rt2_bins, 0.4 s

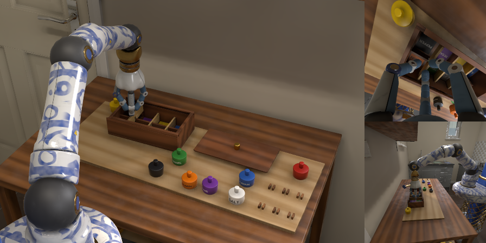R 635 158 85, 0 6 -100, 4 -100 -6, 19, tips 0 -18 147, 15 9 146, -15 9 146. Base. Camera -532 -594 1050, 72 36 -60, 43 -90 -2

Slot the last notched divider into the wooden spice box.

0 128 128 113 128 128 128 219 128 128 128 128 128 128 127 128 128 128 128 128
